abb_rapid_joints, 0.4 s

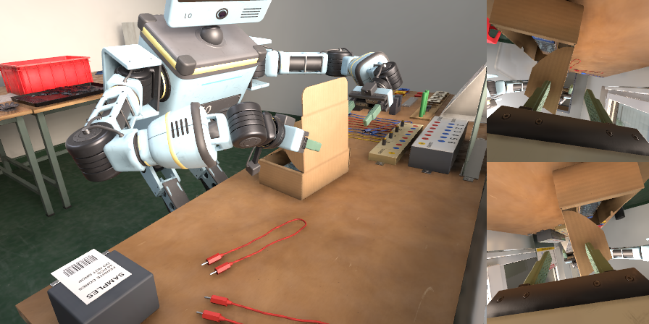R joints 104 47 -66 97 -54 56 -55, 551 -90 162, 0 90 -44, -100 1 0, 66. L joints 118 54 -87 91 -32 58 -75, 558 151 165, -3 -91 -42, 100 -4 1, 65. Torso joints 306. Base. Camera 978 -711 445, -65 64 -40, 71 70 -5
T_ROB_R: MoveAbsJ [103.5,46.6,-66.3,96.6,-54.2,55.8,-55.2], vmax, fine, tool0;
T_ROB_R: g_MoveTo 65.6;
T_ROB_L: MoveAbsJ [118.0,53.6,-86.6,91.0,-32.5,57.6,-75.1], vmax, fine, tool0;
T_ROB_L: g_MoveTo 65.4;
Set_torso [306.1];
Set_base [0.0,0.0,0.0];

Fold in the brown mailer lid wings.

T_ROB_R: MoveAbsJ [105.7,41.8,-69.7,96.8,-57.4,50.9,-50.7], vmax, fine, tool0;
T_ROB_R: g_MoveTo 34.2;
T_ROB_L: MoveAbsJ [118.2,49.5,-87.2,93.3,-34.8,52.0,-71.1], vmax, fine, tool0;
T_ROB_L: g_MoveTo 33.5;
Set_base [0.0,-0.1,0.0];
